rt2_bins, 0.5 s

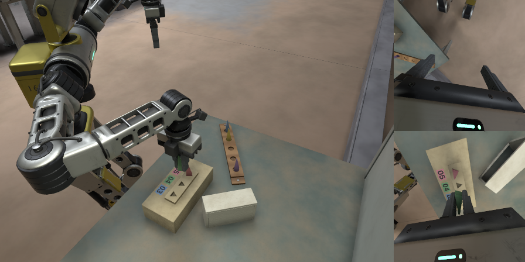R 348 -393 158, 1 0 -100, 74 -67 0, 14. L 330 89 343, 0 0 -100, 0 100 0, 110. Base. Camera 306 -907 728, 13 75 -65, 98 -19 -2

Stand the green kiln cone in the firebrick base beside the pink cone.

0 127 127 91 128 129 130 238 128 128 128 128 128 128 0 128 128 128
